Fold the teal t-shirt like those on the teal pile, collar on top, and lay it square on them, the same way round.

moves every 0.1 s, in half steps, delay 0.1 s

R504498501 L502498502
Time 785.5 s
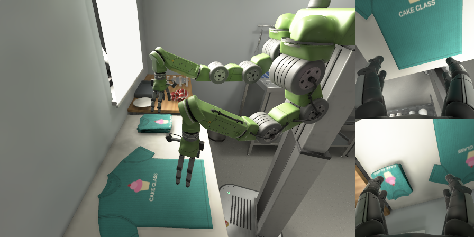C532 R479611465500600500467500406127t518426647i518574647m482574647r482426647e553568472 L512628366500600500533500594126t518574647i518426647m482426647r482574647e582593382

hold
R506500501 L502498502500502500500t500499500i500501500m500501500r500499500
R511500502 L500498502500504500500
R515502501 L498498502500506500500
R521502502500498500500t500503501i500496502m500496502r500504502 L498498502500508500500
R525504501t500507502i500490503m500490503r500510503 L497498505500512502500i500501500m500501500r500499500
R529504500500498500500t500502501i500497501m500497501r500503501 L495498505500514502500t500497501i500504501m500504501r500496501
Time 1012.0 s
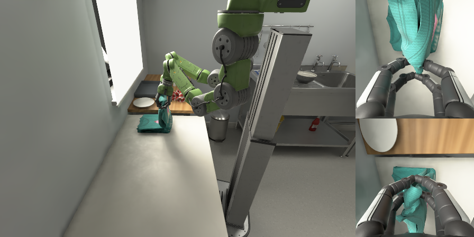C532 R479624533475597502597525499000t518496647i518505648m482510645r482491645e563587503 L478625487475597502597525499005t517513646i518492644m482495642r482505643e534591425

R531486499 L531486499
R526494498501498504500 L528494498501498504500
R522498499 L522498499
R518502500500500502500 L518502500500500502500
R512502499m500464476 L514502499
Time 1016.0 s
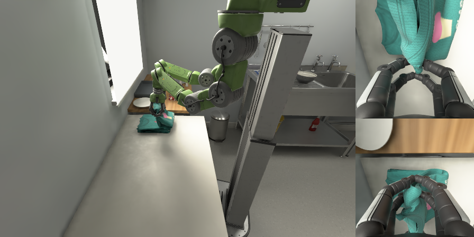C532 R467642533491600500600509499000t518496647i518505648m482510645r482491645e544586508 L467641487492600500600508499005t517513646i518492643m482495642r482505643e523590431

R474526495500500490500 L475526497502500491500
R475526497500500490500 L474526495500500490500
R475526497500500490500e473490506 L474526495500500490500e467496515
R477526497500500490500 L477526497500500490500
R479526496500500490500m500463475 L479526496502500489500
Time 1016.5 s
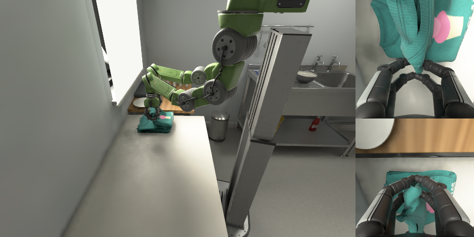C532 R461648533500600500600500499000t518496647i518505648m482510645r482491645e535584510 L461648487500600500600500499005t517513646i518492643m482495642r482505643e517589433

R481522498500500492500 L481524498502500491500
R487524497500500492500 L485526497500500492500
R489522496500500492500 L487522497500500492500
R491518498501500494500 L489518498501500494500
R494514499501500496500 L493516497501500494500
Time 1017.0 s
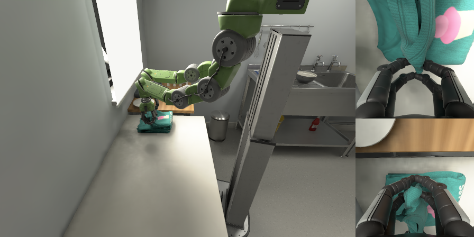C532 R456656532510599500599490499000t518496647i518505648m482511645r482491644e523580512 L456656487510600500600490499005t517513646i518492643m482495642r482505643e508585437

R496512499501500496500 L495512497501500496500
R497510497 L497508497501500496500
R499506496500500498500 L500506498
R502504498500500498500 L502506498
hold
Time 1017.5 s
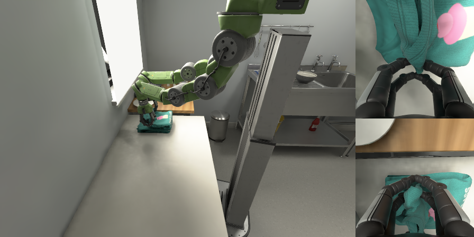C532 R455659532513599500599487498000t518496647i518505648m482511645r482491644e519578513 L454659487513599500599487499005t517513646i518492643m482495642r482505643e505584438

L502500498i500533479
R502498498
L502498498500500498500
hold
hold
hold
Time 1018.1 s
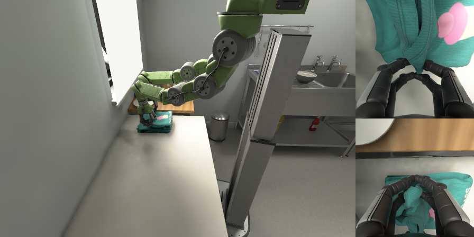C532 R455659532513599500599487498000t518496647i518505648m482511645r482491644e519578513 L454659487514599500599486498005t517513646i518492643m482495642r482505643e505584438

hold
hold
R502504500500500498500 L502506498500500498500
R502510500501500496500 L502510498
R502510500 L502512498500498498500
R502508498i500458467m500463475r500535477 L502508500t502472484i500532481m500529481r500471481
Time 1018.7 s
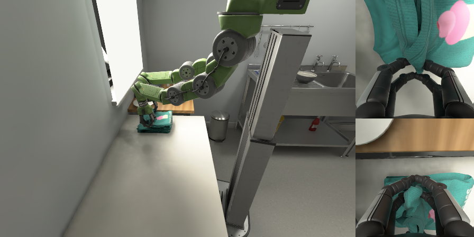C532 R455661532515599500599485498000t518496647i518505648m482511645r482491644e518578513 L454660486515599500599485498005t517513646i518492643m482495642r482505643e504583439

Rt500522486i500467477m500470483r500528484 L502506498t502474486i500529483m500527483r500474483
R503502497t500506495i500488492m500486495r500512496 Lt501476487i500528485m500525485r500475485
R504502499t500495500i500504499m500498501r500500502 Lt501477488i500526486m500524486r500477486
Rt500494500i500506499m500500501r500498502 Li500525487m500523487r500477487
Rm500499500 Lt501478489m500522487r500478488
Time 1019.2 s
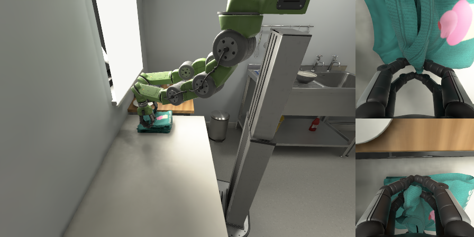C532 R454661532515599500599485498000t518492646i518506646m482512647r482489646e517577513 L454661486515599500599485499005t517514646i518492643m482495643r482505643e504583439

Rt500496500i500505500m500499499r500499500 Li500524488m500522488r500479488
R500500498t500497500i500504500m500501499r500497500 L500504498t501483492i500518492m500515492r500485492
R498502498t500497500i500504500 L498504498t501494498i500503500m500500499r500499500
R496502499t500496500i500505500m500505500r500495500 L496504499t501502500i500493503m500490503r500510503
R494500499i500503500 L496504499t501502500i500491503m500489503r500511503
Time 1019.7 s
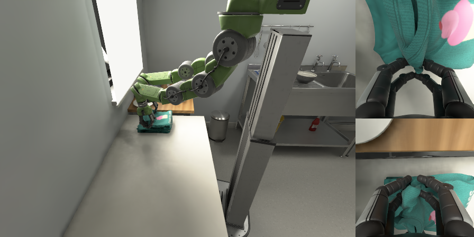C532 R454662532516599500599485498012t518486646i518514646m482514646r482485647e515577513 L453662487515599500599485499010t518516647i518489645m482492644r482507644e503582439

R494500499t500495500i500505500m500507500r500493500 L496504499t501504500i500489502m500488503r500512503
R493500497t500497500e486482503 L496502499m500494501r500506501
R497500497498500502500t500495500i500506500m500508500r500494500e492488502 L495500497500500502500t501506500i500490501m500493501r500507501
R496498499499500504500i500504500r500497500 L495500497501500504500t500504500i500498500m500497500r500503500
R498500498501500506500t500494500i500506500m500509500r500495500 L496500499499500506500t500507499i500497500m500494500r500507500
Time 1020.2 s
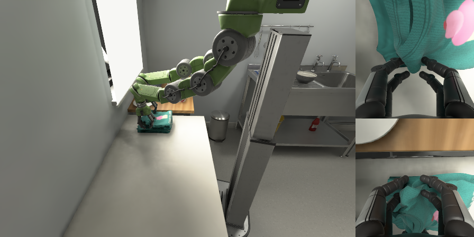C532 R452662532515599499599485499024t518480646i518520646m482522646r482479646e514574514 L452662486515599500599485499029t519522647i518477647m482481647r482519647e501581440

R496498499501500506500t500497500i500504500m500506500 L496498499499500506500t500504500i500500499m500496500r500504500
R498498498t500494500i500506500m500509500r500493500 L496498499t500507500i500496500m500493500r500507500
R496498499501500504500t500497500i500504500 L496500499501500504500t500505500m500496500r500504500
R496500499501500504500t500494500i500506500m500508500r500494500 L496500499501500504500t500508500i500494500m500494500r500506500
R498500498501500504500i500504500m500505501r500497500 L497500497499500504500
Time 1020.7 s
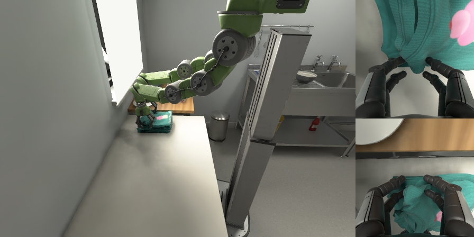C532 R450662532511599500599489498039t518473647i518527646m482532646r482471646e515576513 L450662487511599500599489499042t519531646i518473647m482473647r482527647e502582440

R498498498t500494500i500506500m500507501r500495500 L495498497t500507500i500494500m500494500r500506500
R498498498499500504500t500497500i500504500r500497500 L496498499501500504500
R496498499t500495500i500506500m500508500r500495500 L496498499t500507500i500494500m500494500r500506500
R498498498i500503500m500505500r500497500 L496498499m500495500
R496498499500500502500t500494500i500506500m500508500r500494500 L496498499500500502500t500507500i500494500m500494500r500506500
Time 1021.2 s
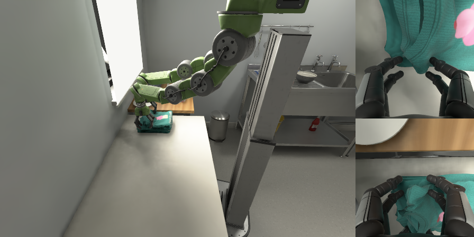C532 R448662532509600500600491498053t518465647i518534646m482539646r482466646e514576514 L448662487509600500600491499059t519540646i518465647m482465647r482535647e502582440

R496498499t500497500i500503500m500505500r500497500 L495500497i500495500m500495500
R496498499t500494500i500506500m500508500r500494500 L497500497498500502500t500506500i500494500m500494500r500506500
R498498498500498502500 L496498499m500496500
R500498498m500504500 L500498498500500502500t499502500
R502498498500500502500i500502500 Lt499500500
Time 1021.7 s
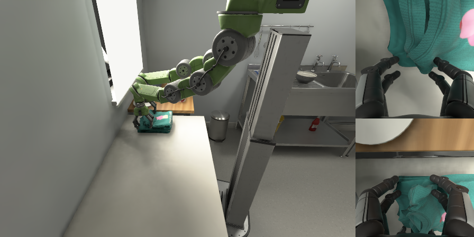C532 R447662532508600500600492499066t518459647i518540646m482546646r482460646e513575514 L446662487508600500600492499072t519547646i518459647m482459647r482541647e501581440

Rm500500501 Lt500498500
Rm500498500 Lt500497501
Lt500497501
Rm500497500 Lt500497501
Rm500497500 Lt500496500
Rm500496500
L502494498500500502500t500496500
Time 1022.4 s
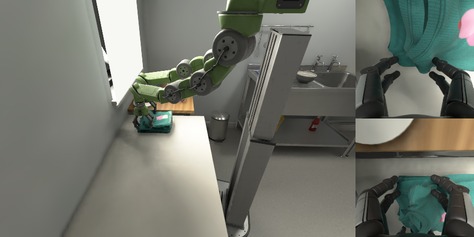C532 R447662532507600500600493499067t518458647i518541646m482545646r482459646e513575514 L446662487507600500600493499068t518543647i518458647m482459647r482542647e501581440

R502500500m500496501 L502488498499500504500
Rm500496501 L504480499499500506500t501497500
R502502498m500496501 L506472499499500506500
R503502497m500495500 L508470498500500508500t500500499
R503502497 L508472500500500508500t500501500
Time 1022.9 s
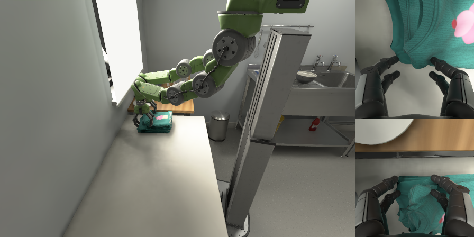C532 R447663532507600500600493499067t518458647i518541646m482544647r482459646e513575514 L447658486503600500600497499065t519540647i518458647m482459647r482542647e504583439

L513476501t500502500
Rm500495500 L515478505500500502500
Rm500495500 L519482510
L524484515
Rm500494500 L529488518
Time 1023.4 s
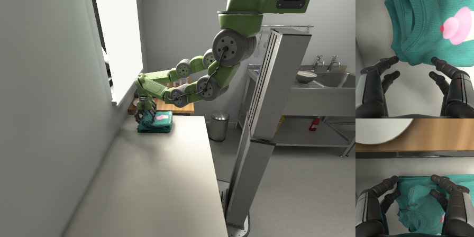C532 R447663532508600500600492499067t518458647i518541646m482543647r482459646e513575514 L450652488499600500600501499067t519542647i518458647m482459647r482542647e508585437

L529490518
L522494516
L515498511t500498500i500502500m500502500r500498500
L511510502t500496499i500506499m500506499r500494499
L508518498t500498500i500502500m500502500r500498500
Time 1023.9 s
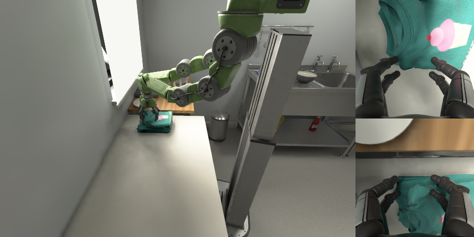C532 R447663532508600499600492499067t518458647i518541646m482542647r482459646e513575514 L455651492499600500600501499064t519540646i518460647m482460647r482540647e511585439

L508522498t500496500i500505500m500505500r500495500
L508520498t500488499i500516498m500516498r500484498
Rm500494500 L508520498t500496500i500504500m500503500r500496500
L508520498t500491499i500512498m500512498r500488498
L506518499t500501501i500497501m500497501r500503501
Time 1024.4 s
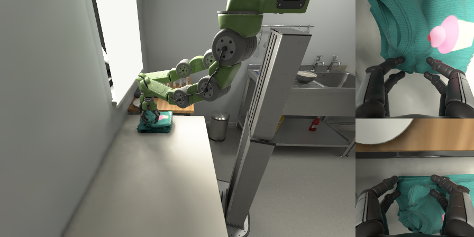C532 R447663532508600500600492499067t518458647i518541646m482542647r482459646e513575514 L457657492500600500600500499045t519531646i518470646m482470646r482530646e512587438

L506516499t500499501i500500501m500500501r500500501
L508516498t500498500i500504500m500503500r500496500
L508514498t500491498i500514497m500513497r500487497
L507514496t500486496i500521494m500520494r500480494
Rm500495500 L505512497t500490498i500514497m500514497r500487497
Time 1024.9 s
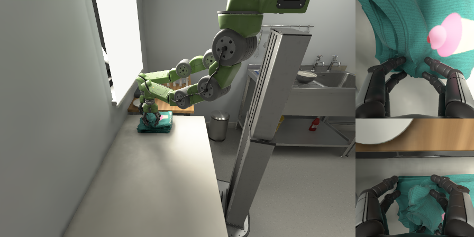C532 R447663532508600500600492499067t518458647i518541646m482541647r482459646e513575514 L458661492500600500600500499032t519525645i518477645m482478645r482521645e513588438

L503510497t500495500i500506500m500505500r500495500
L502508498t500499501i500500502m500499502r500501502
Lt500500501i500499502m500498502r500502502
Li500498502m500498502
Lt500500501m500497502r500502501
Li500498502r500502501
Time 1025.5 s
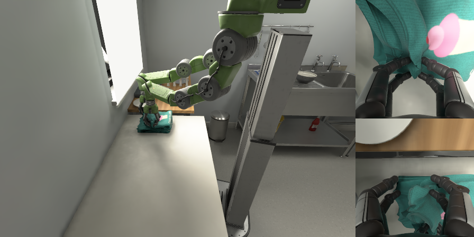C532 R447663532507600500600493499067t518458647i518541646m482541647r482459646e513575514 L459662493499600501600501499018t519519646i518485644m482485645r482516645e513588438

Rm500496500
Lm500497501
Li500497501
L500508498t500503501i500494502m500494502r500504501
L497506497t500502501
L495506497t500508501i500487502m500488502r500511501
Rm500497500 L495506497t500503500i500492502m500494501r500505501
L495506497t500508500i500485502m500489501r500509500
L495504497t500504500i500489502m500494500r500504500
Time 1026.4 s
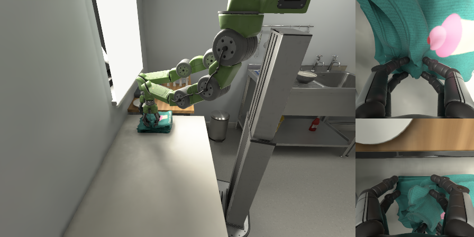C532 R447663532507600500600493499067t518458647i518541646m482541647r482459646e513575514 L458662493500600500600500499027t519524646i518481645m482477646r482524646e512587439

L493504497t500510500i500481502m500488500r500510500
L493504497t500507500i500486502m500493500r500507500
L495504497t500512500i500481501m500488500r500512500
L495504497m500497500
L495504497t499513500i500481500m500495500r500514500
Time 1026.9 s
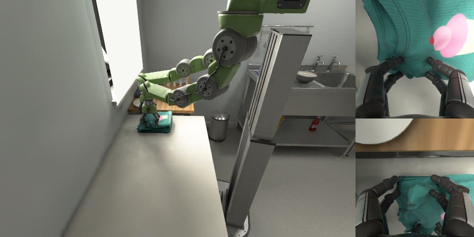C532 R447663532507600500600493499067t518458647i518541646m482541646r482459646e513575514 L456662493500600501600500499049t519533646i518468646m482465647r482533646e511587439

L493502497t499514500i500481499m500496500r500514499
L495502497t500512500i500482499r500512499
L495502497t500509500r500508499
L493502497t500497501i500504501m500506500r500495501
Rm500497501 L493502497t500484499i500525499m500519497r500479499
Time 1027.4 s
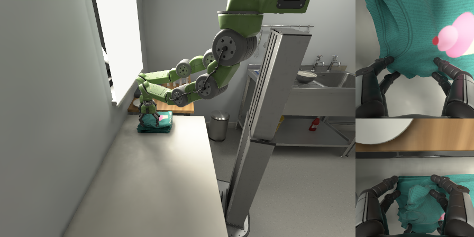C532 R447663532507600500600493499067t518458647i518541646m482542646r482459646e513575514 L454662493500600500600500499085t518548646i518447645m482459647r482548645e510586440

L495500497t500472496i500542494m500534491r500462494
L495500497t500466492i500547487m500539485r500456487
Lt500474494i500531491m500526491r500470491
Lt500488499i500511499m500509500r500489499
Lt500495502i500500504m500499505r500499503
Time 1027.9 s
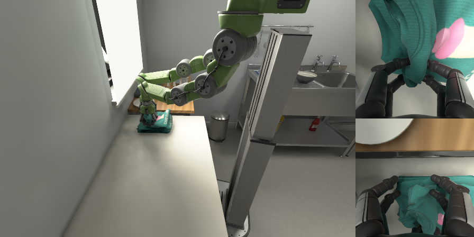C532 R447663532507600500600493499067t518458647i518541646m482542647r482459646e513575514 L453663493500600500600500499014t518519642i518488640m482494638r482512640e508585440

Rm500496500 Lt500497501i500498503m500497504r500501502
Lt500497501i500499502m500497503r500501502
Lt500498500i500499501m500497502r500502502
Rm500496499 Li500499501m500497502r500503502
Lt500499501i500499501
Li500499501m500498502r500503501
Rm500497500 Lm500498501r500503501
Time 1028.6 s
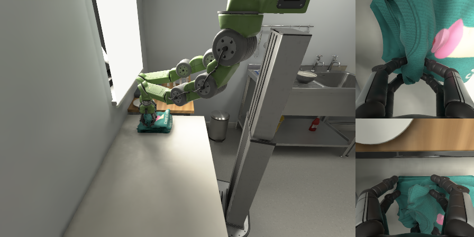C532 R447663532507600500600493499067t518458647i518541646m482541646r482459646e513575514 L453662493500600500600500499022t518519646i518481646m482488645r482516645e508585440

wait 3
Li500500501
Lm500499501r500501501
hold
Rm500498501
Li500501499
Lm500501500
hold
Rm500497500
Rt500503500i500498500m500496500r500502500 Lt500496499i500505499m500505498r500496499
R506500499501500506500t500504500i500494500m500494500r500506500 L502500498t500487495i500519493m500518492r500482493
R508498498502500510500t500511499i500484498m500485498r500516498 Lt501477489i500532484m500531482r500469484
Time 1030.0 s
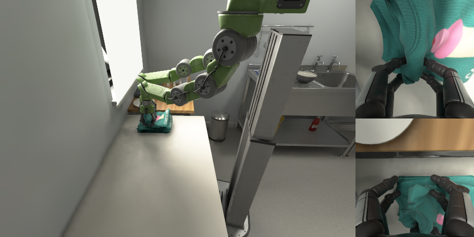C532 R447663532506600500600494499064t518460647i518540646m482542647r482461646e514576514 L453662493500600500600500499017t518517646i518483645m482491644r482513645e508585440

R512496497501500512500t500503500i500496500m500495500r500503500 Lt501471485i500538477m500534477r500465478
R510496498500500510500t500505500i500494500m500493500r500506500 Lm500532478
R510498500t500512498i500485497m500483497r500515497 Li500534479r500467479
R508500498t500503500i500498500m500498500r500502500 L500500498t500474486
R508500498t500502500i500498500m500497500r500502500 Lr500466479
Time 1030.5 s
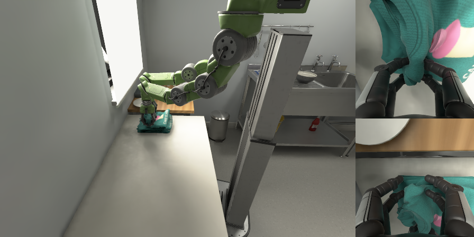C532 R449662532500600500600500499037t518472645i518525645m482528645r482475645e521581512 L453662492500600500600500499010t519513645i518487644m482495643r482511644e508585440

R508500498t500499501i500504502m500501501r500496502
R510500498t500503500i500496500m500496500r500504500
R510500498t500501501i500499501m500500501r500501501
R510500498t500502500i500497500m500498501r500503500
R508498500t500510498i500487497m500488498r500513497
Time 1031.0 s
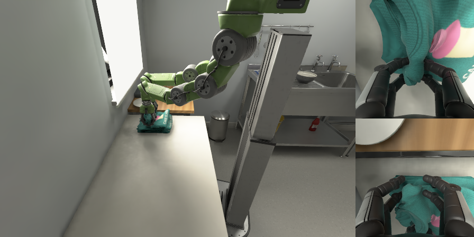C532 R450662532500600500600500499037t518473647i518525646m482525645r482475646e523582512 L453662493500600500600500499010t519513645i518487644m482495643r482511644e508585440

R508500500t500503500i500498500m500500501r500502500
R508500498t500504501i500497501m500498502r500503501
R508500498t500501500i500498500m500497500r500503500
R510500498t500510497i500486496m500487496r500514496
R510500498t500502500i500499500m500500501r500502500
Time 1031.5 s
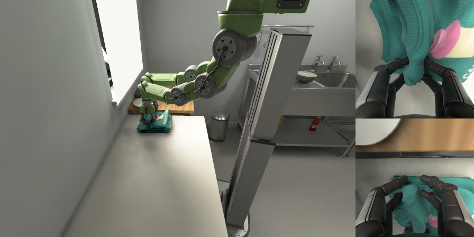C532 R452662532500600500600500499023t518480646i518518646m482517645r482481646e525583512 L453662493500600500600500499010t519513645i518487644m482495643r482511644e508585440

R508498498t500502501i500499502m500499502r500502501
R506498499t500501502i500502503m500500502r500500502
R508500498t500503501i500498501m500497501r500503501
R510500498t500504500i500495500m500496501r500505500
R510500498t500503499i500495498m500497499r500506498
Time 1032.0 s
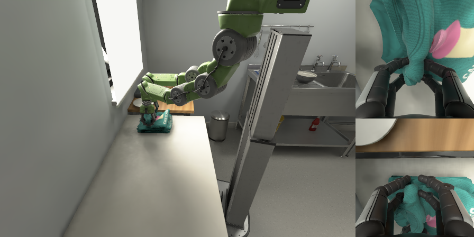C532 R454662532500600500600500499013t518485647i518514647m482513646r482484647e527584511 L453662493500600500600500499010t519513645i518487644m482495643r482511644e508585440

Rt500510496i500485494m500487494r500516493
Rt500502500i500499500m500499500r500504499
Rt500503499i500495499m500493498r500509497
Rt500508496i500488494m500482492r500520491
Rt500502501i500499502m500502501r500499500
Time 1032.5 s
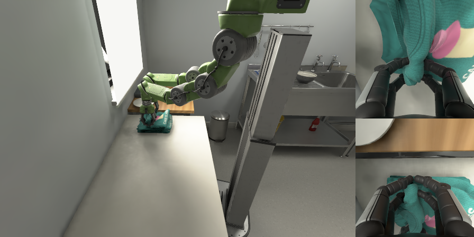C532 R454662532500600500600500499000t518491645i518506645m482510646r482486647e528585511 L453662493500600500600500499010t519513645i518487644m482495643r482511644e508585440

Ri500500503r500499500
Rt500501502
Rt500504501i500496501
Rt500505500i500494500r500501500
Rt500506499
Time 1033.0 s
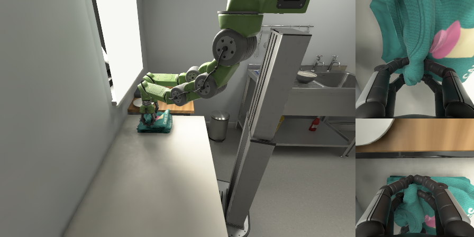C532 R455662532500600500600500499000t518492648i518505648m482511646r482484647e528585511 L453662493500600500600500499010t519513645i518487644m482495643r482511644e508585440

Ri500493497m500498500r500504499
Rt500517491i500476486m500481491r500522490
Rt500527484i500463474m500467481r500536480
Rt500532478i500457465m500462473r500541473
Rt500531479m500463474
Ri500458466m500464475r500539474
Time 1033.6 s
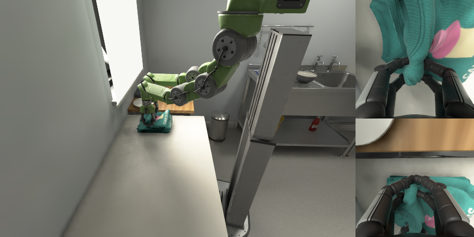C532 R455662532500600500600500499000t518495647i518504648m482508645r482487646e528585511 L453662493500600500600500499010t519513645i518487644m482495643r482511644e508585440

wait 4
R500498498500500502500 L500496498500500502500
R498494498501500504500 L502494498501500504500
R496488499500500508500 L502488498500500508500
R493482497501500512500 L502484498500500510500
R491476498501500514500 L500476498499500515500i500535479
R487474499501500516500e508502498 L500474498500500518500e524522489
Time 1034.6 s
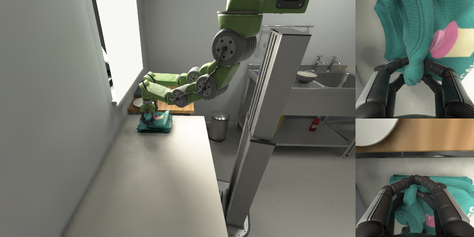C532 R453660532495600500600505499000t518495647i518504648m482508645r482487646e530586511 L453660492495600500600505499010t519513645i518487644m482495643r482511644e511586439

R485476499500500518500e520510498 L500478498500500518500e515514493
R487480499500500518500e512508499 L500482498500500518500m500532478e523518491
R487484499500500518500e520514496 L496482499500500518500e511508495
R485488499500500518500e510508498 L496486499500500518500e521516491
R485488499500500520500e520516496 L493488497500500518500e509508496
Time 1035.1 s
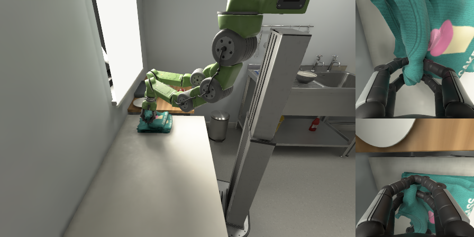C532 R449655532479598500598521499000t518495647i518504648m482508644r482487646e536589509 L451654492479598500598521499009t519512644i518487644m482494643r482511644e518591436

R485488499500500520500e512510497 L493490497500500518500e516514490
R487490499500500518500e518514496 L489490498502500520500e509506496
R485490499500500518500e508506498 L489492498502500518500e515512493
R487494499501500516500e514512497 L489494496499500516500e505506497
R489496498501500514500r500540474 L489496496499500515500
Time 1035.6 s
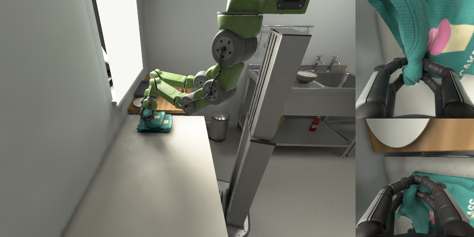C532 R444652533463593500593537499000t518495647i518504648m482507644r482487646e541592509 L448652492464593501593536499010t519512644i518486644m482494643r482510644e522594434

R493498497500500510500m500465477 L493498497500500510500
R496498499499500506500 L496498499502500508500
hold
R500498498500500502500 L502498498
hold
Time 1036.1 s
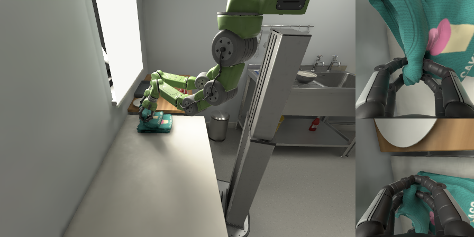C532 R442652533458591500591542499000t518495647i518504648m482507644r482486646e542593508 L446652492457591501591543499010t519512644i518486645m482494643r482510644e523595433

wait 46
Rt500524484i500463472m500471481r500535478 Lt500480489i500532482m500527482r500472483
Rt500501496i500490491m500494496r500513493 Lt500502499i500508496m500502497r500496497
Rt500478500i500525499m500524503r500483500 Lt500527503i500477503m500469504r500527504
Rt500466500i500538500m500535503r500472500 L500498498t500536502i500465502m500458503r500538503
R502496500500500498500i500537502m500538502r500467501 L500496498t500536500i500461500m500458502r500540502
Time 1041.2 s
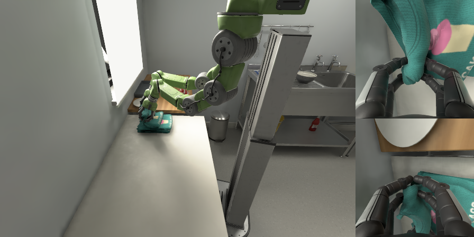C532 R442652532457590500590543499028t518477647i518520647m482523646r482476646e542593508 L446652492457590501590543499048t519534647i518470647m482473647r482529647e523595433

Rt500481500m500522500r500480500 L500496498t500517499i500478499m500477499r500521499
R500496498502500498500m500507500r500493500 L500496498t500504500i500493499m500492499r500507499
R500498498m500499500 Lt500498500i500501500
R500496498r500501500 L500496498t500498500
R500496498500500498500r500501500 L500496498
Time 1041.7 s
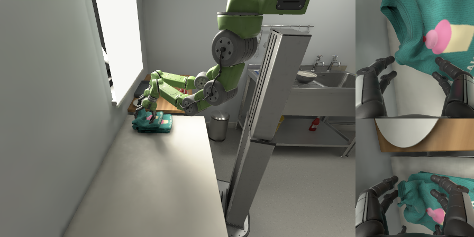C532 R442652533459591501591541499068t518458647i518542647m482543647r482457647e541593508 L445651492457590501590543499084t519550646i518450646m482451646r482549646e523594433

L500496498
R500496498500500498500 L500496498
R500496498500500498500 L498496498
R500494498 L498494498
R500496498502500498500
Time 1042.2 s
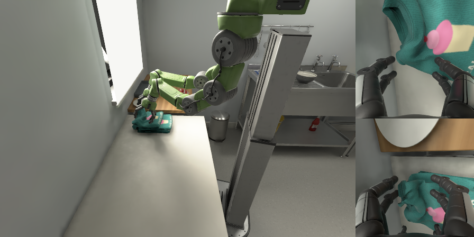C532 R441651532460592500592540499068t518458647i518542647m482543647r482457647e540592509 L445651492457590501590543499082t519549646i518451646m482451646r482549646e522594433

L500496498
R500496498500500498500 L500496498
R502496498500500498500 L500496498
R500494500500500498500 L500496498
L500496498
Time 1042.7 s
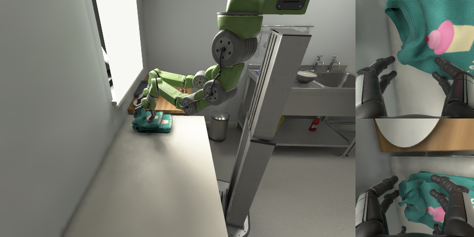C532 R441651532462593500593538499068t518458647i518542647m482543647r482457647e539591509 L444650492457590501590543499082t519549646i518451646m482451646r482549646e522594433

R500496498500500498500 L500496498
hold
R500496498 L500498498
L500498498
R502496498502500498500
